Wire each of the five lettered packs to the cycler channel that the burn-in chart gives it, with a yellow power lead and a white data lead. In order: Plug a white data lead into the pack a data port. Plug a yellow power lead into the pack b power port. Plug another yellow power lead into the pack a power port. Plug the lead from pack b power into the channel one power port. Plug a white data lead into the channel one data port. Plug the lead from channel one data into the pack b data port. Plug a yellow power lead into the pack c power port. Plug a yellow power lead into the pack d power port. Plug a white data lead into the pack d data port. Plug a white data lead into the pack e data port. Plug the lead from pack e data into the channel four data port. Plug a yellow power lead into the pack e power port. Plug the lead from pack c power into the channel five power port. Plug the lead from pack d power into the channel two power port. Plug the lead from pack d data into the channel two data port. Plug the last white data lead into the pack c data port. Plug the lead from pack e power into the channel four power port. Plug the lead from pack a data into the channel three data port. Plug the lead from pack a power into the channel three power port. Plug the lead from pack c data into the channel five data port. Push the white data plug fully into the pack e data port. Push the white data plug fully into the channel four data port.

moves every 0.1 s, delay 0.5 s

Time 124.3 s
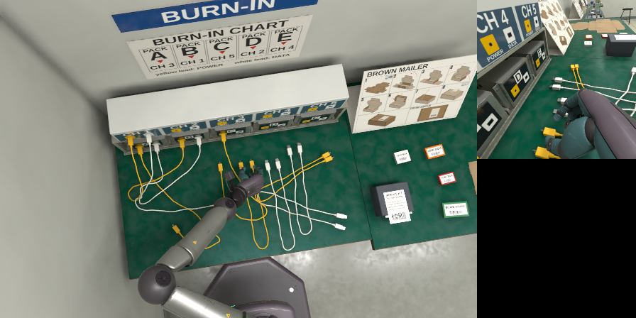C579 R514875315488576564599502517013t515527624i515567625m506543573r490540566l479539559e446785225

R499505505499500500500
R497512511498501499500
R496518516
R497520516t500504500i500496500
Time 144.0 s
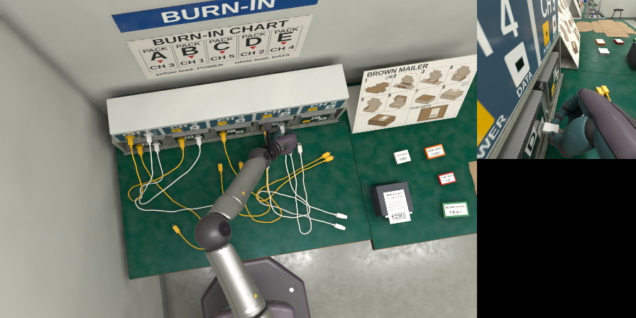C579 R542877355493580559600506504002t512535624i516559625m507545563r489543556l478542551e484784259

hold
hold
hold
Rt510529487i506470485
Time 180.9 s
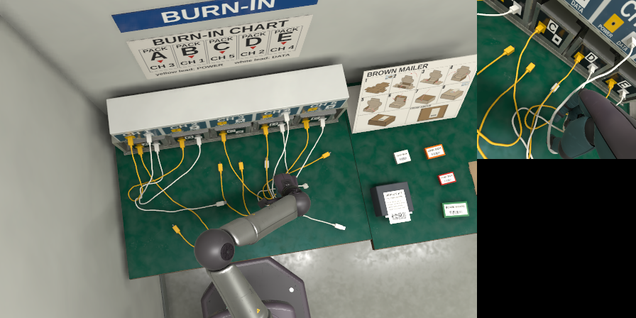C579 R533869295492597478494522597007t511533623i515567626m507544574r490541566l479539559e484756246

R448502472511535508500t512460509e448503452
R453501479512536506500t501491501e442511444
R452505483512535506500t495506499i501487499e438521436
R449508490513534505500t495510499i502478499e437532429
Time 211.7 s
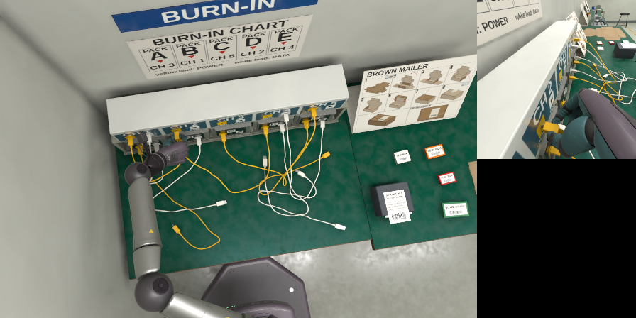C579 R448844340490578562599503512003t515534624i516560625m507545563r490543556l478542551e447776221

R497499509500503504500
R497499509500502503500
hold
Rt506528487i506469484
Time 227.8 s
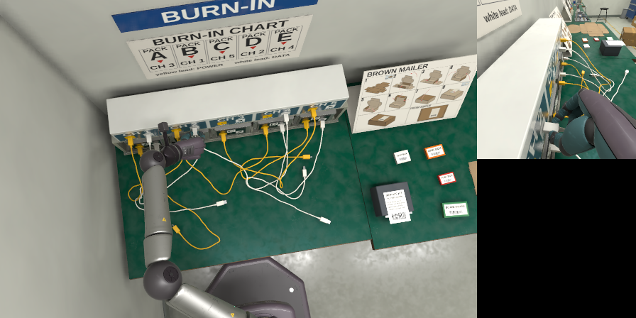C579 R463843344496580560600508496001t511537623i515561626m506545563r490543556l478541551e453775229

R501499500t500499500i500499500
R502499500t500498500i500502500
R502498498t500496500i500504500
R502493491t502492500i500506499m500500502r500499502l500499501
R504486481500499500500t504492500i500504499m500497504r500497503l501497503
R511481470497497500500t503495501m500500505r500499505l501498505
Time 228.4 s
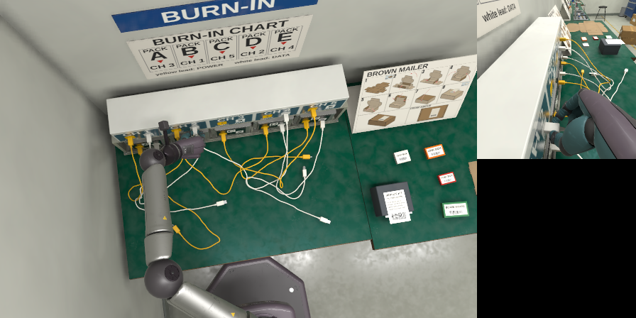C579 R463843344496580560600508496002t511537623i515561626m506545563r490543556l478541551e453775230

R520482464494494500500t502498501m500499507r500499503
R536492462490490499500i500499500m500500503r500500502
R548504463486487498500m500499504r500500502l500500502
R557514466483484497500m500500502r500500502
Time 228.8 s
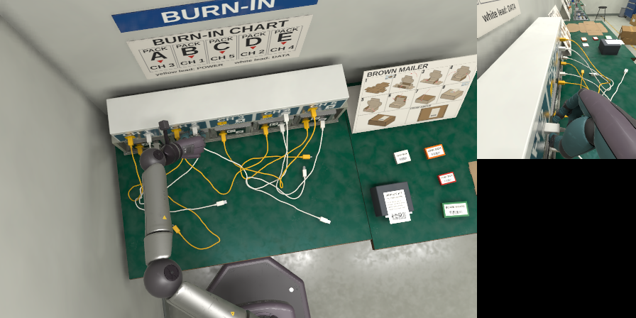C579 R463842343496580560600508496011t512530624i515567626m506545564r490542557l478541552e452772227

R560518468480482496500m500500502r500500502l500500502e535463507
R560519470479481495500m500500502r500500502e538467513
R559519471478480493500r500500502l501500502e539473516
R558520471478478491500m500501502r500500502e536480517
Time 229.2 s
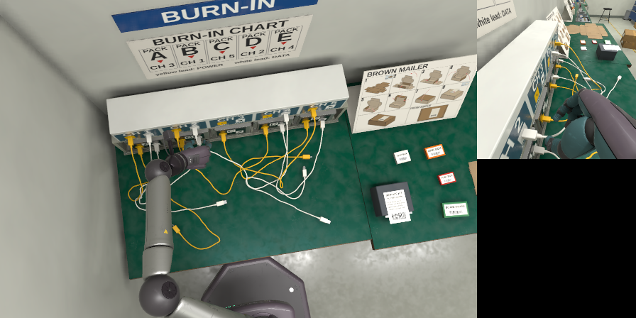C579 R471838330491585552600508504014t514526625i515567625m507543570r490541561l479539556e455757218

R558521471478477490500l500500501e533486517
R558521471478476488500r500499501
R557521471478476486500
R556521471479476485500
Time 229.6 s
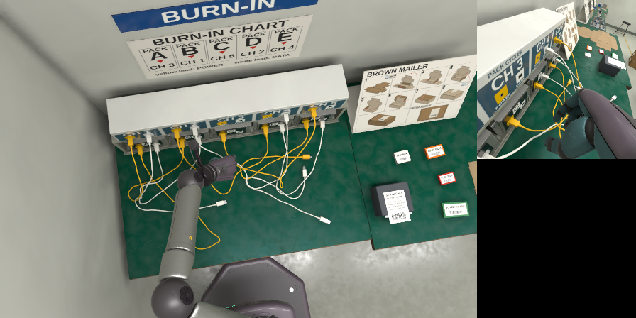C579 R492845318487595528597506524014t514526625i515567625m507543573r490541564l478539558e468745221

R556521470481477484500
R556522470483477483500
R556522469484478481500
R556523469486479481500
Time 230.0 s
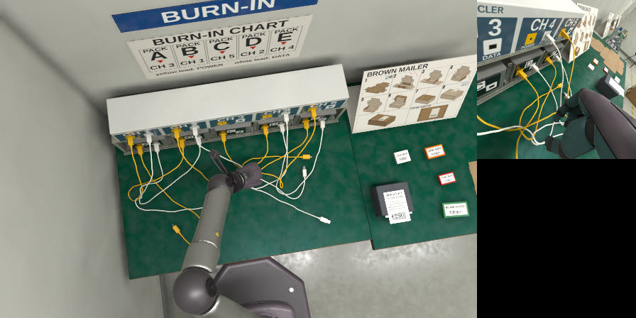C579 R513853307496600499587504550014t514526625i515567625m507544574r490540566l478539560e478741227

R556523468488480481500
R556524468490481483500
R554524468492482484500
R551524470494485486500
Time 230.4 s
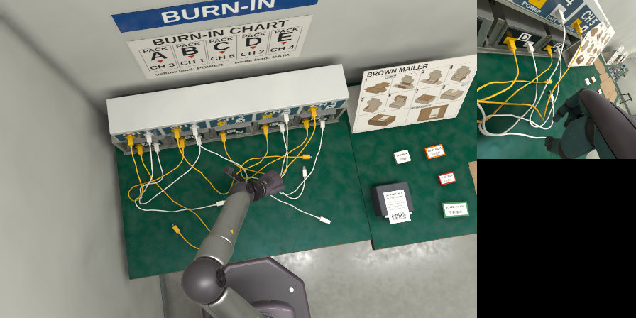C579 R533861296520595478569502572014t514526625i515567625m507544574r490540566l478539560e479745233

R545523474496488488500
R534523481497492492500
R523522488499495495500
R513516494
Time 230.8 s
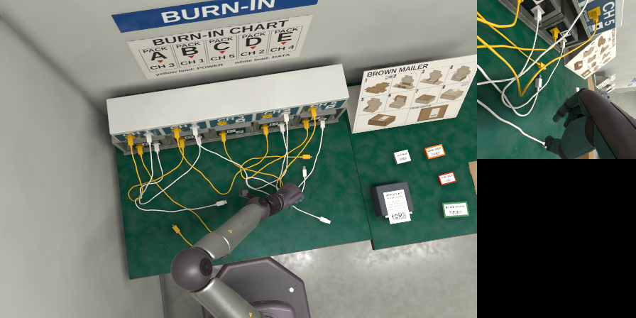C579 R554869285547584472550501587014t514526625i515567625m507544574r490540566l478539560e467764239

R506508497500499499500
hold
hold
hold
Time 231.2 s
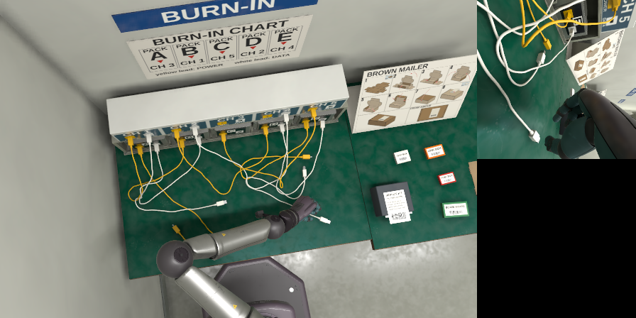C579 R569877277561575475538500593014t514526625i515567625m507544574r490540566l478539560e457795241

R505507498500501499500
R510514496
R515520494
R516521493500501499500t501506500i500496500
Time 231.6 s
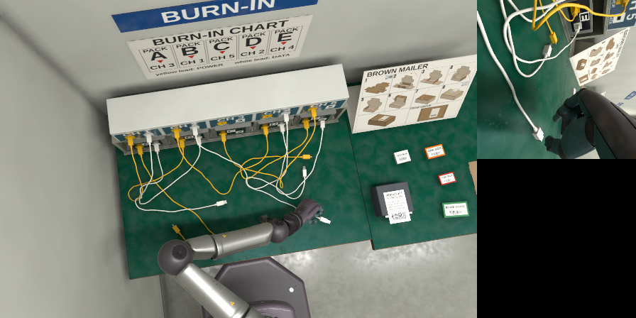C579 R571880276563574476536500593014t514526625i515567625m507544574r490540566l478539560e456800241

R515519493e505535501
R512515495t501505500i500496500e504528500
R508509497t500505500i500496500e503518500
Rt500505500i500496500e503507501
Rt500500499i500498500
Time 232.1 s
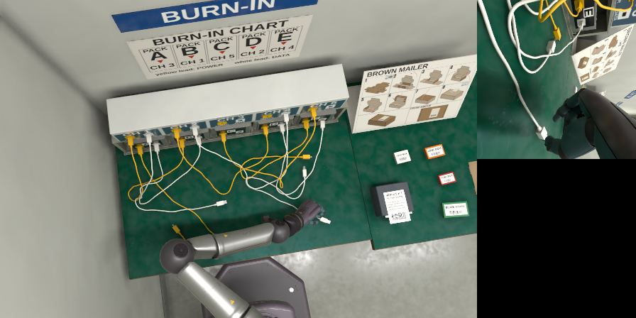C579 R575885274563573475537500593014t514527625i515567625m507544574r490540566l478539560e458809243

Rt501505498i501495498m500500499
Rt501511496i502490496m500500497r500500497l501501498
Rt501516495i502487495
Rm500500497r500500497l501500497
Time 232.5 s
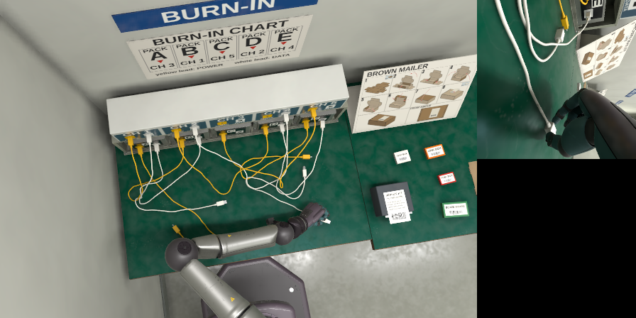C579 R578890273563573474538500593005t515533625i515562625m507544574r490540566l478539560e459816243

R500498499m500500497r500500497l500500497
R499490499m500500497r500500497
R497479499t502514495m500500497r500500497l500500498
R494464499500499500500m500500497r500500497l501501498
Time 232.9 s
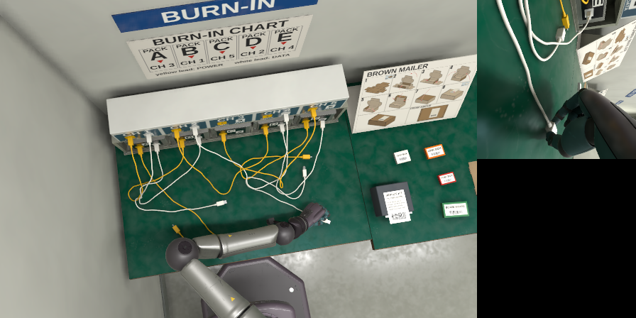C579 R579890273563573475538500593003t515534624i516560625m507544572r490540564l479539558e459816243

R488455500500498500500
R474453502500491500500i502487496m500500497r500501498l500501498
R458458504500483500500e468472460
R443468505499474500500m500500497l500501498e460496444
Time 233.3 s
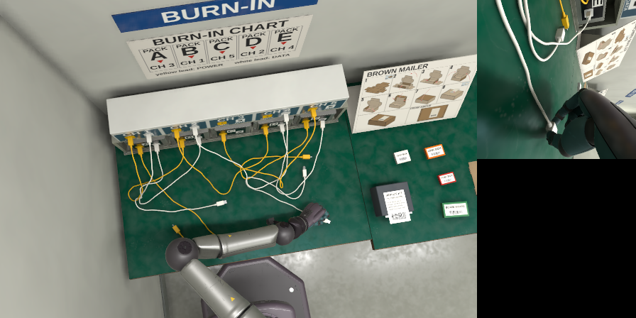C579 R578888273563573475538500593003t515534624i516560625m507544569r490540561l479540555e458813243

R436478506499469500500t501513496m500501498r499501499l500501499e460512437
R435484507500466501500e465521438
R437486508500464501500
R441486510500463501500r500502499
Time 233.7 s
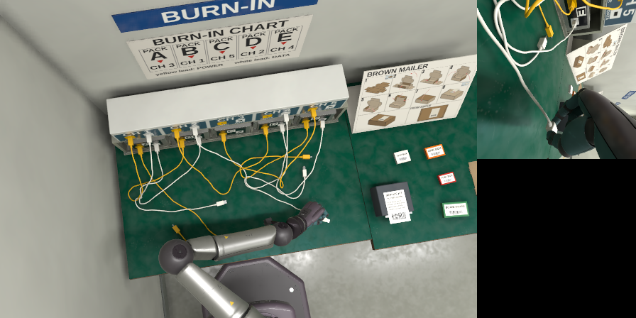C579 R572873274565573479531500595002t515535624i516561625m507544565r491540558l479541553e452798236

R446488513500462501500e491520473
R454491522500462501500e500522496
R462494532500463501500e509523518
R470497542500463501500e516520538
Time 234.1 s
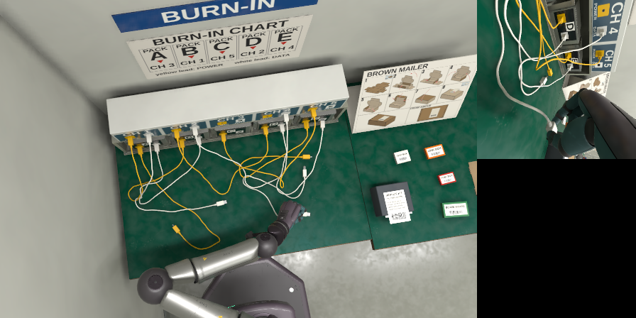C579 R549865277568573504494500600003t515535624i516560625m507545563r490541557l478542551e439803214

R474498546499463501500e524518549
R477499549499462501500e527513554
R477499550499462501500e532512554
R478503553500462502500e536511554
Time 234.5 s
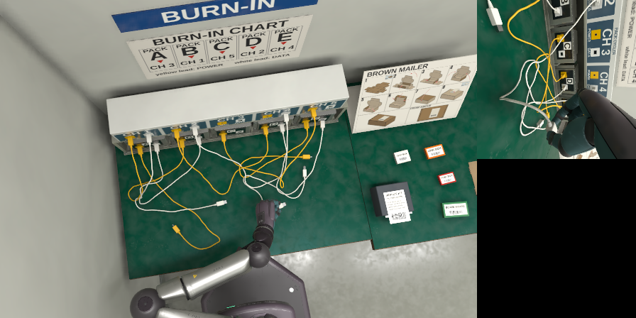C579 R530861284559573534450501587003t515535624i516560625m507545563r490543556l478542551e437810209

R479507556500462502500e541511553
R481515559500463501500e546513551
R483521561500465501500e549514547
R487526556500470501500e548516540
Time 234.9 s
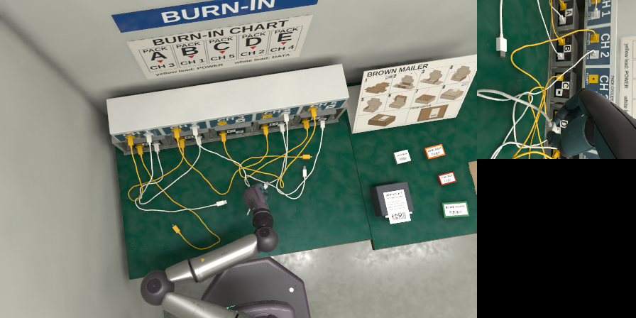C579 R519860301538574555417501556003t515535624i516560625m507545563r490543556l478542551e446815226

R490528548500476501500
R493527537500484501500
R496522527500491501500
R499514515
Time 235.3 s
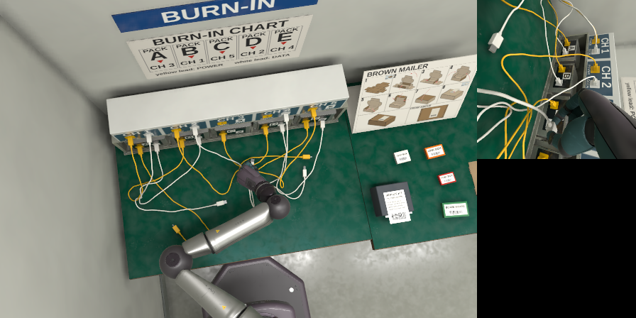C579 R509863322510574566401501513003t515535624i516560625m507545563r490543556l478542551e460820243

R501507506
R501502501501500500500
hold
hold
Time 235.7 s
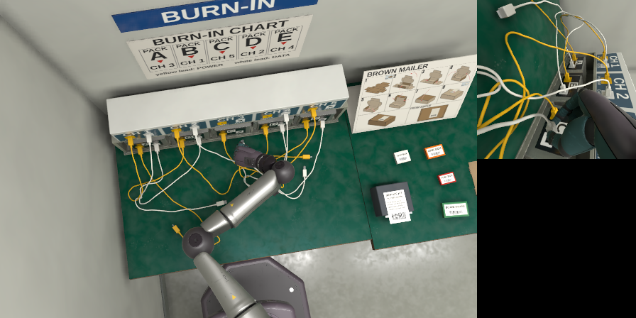C579 R504872338491575566401501486003t515535624i516560625m507545563r490543556l478542551e473824253

R501502502501500501500
R500504504501500502500
R500506506502500502500
R500506506502499502500
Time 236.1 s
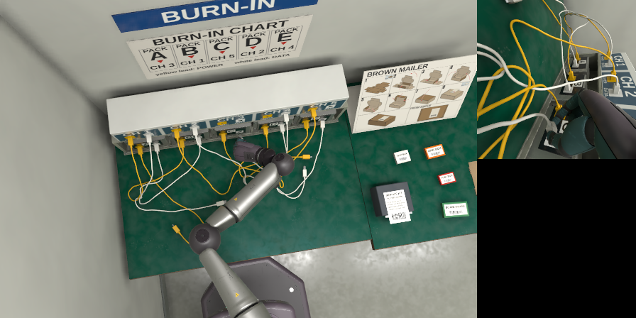C579 R504875341490575566401500484003t515535624i516560625m507545563r490543556l478542551e475824253

R501504505t503513496
R500501506
R500499506
R500499507
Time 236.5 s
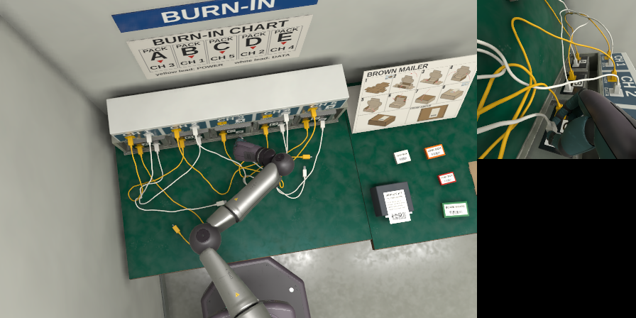C579 R504876342489574566401499484003t515535624i516560625m507545563r490543556l478542551e476825254

R500499507
R500499507
hold
hold
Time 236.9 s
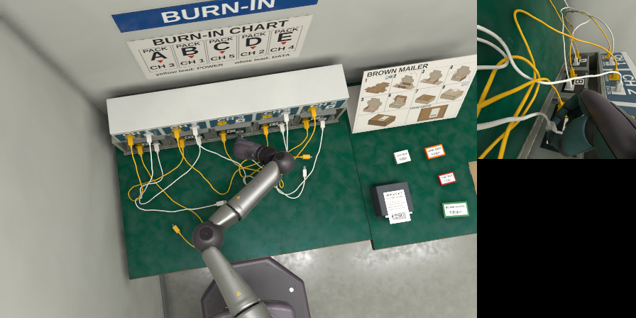C579 R503878345487573567401498483003t516535624i516560625m507545563r490543556l478542551e478825255

hold
Rt500513496
hold
Rt500517494i503483493
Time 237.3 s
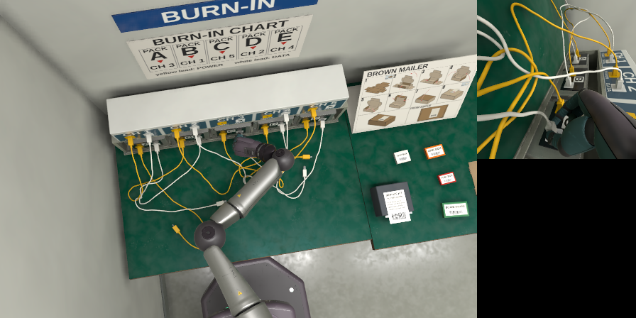C579 R503878347487573567402498483003t517535624i516560625m507545563r490543556l478542551e479825256

R501500500500499499500t502526489i505474488
R502500501501499498500t503529487i506471486
R501500503t503530486
R501500505500499499500
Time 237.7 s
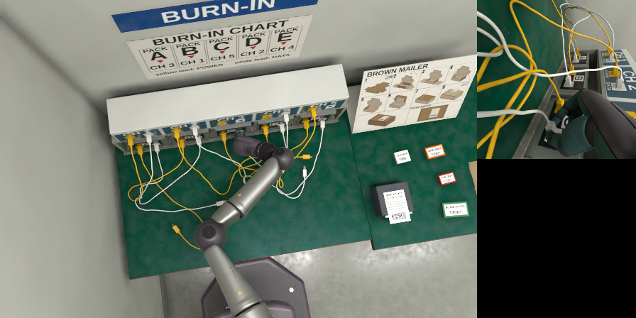C579 R503878347487573567401498483003t516535624i516560625m507545563r490543556l478542551e479824256

R500500507
R500500509
R500500510501500500500t502528487
R500500511
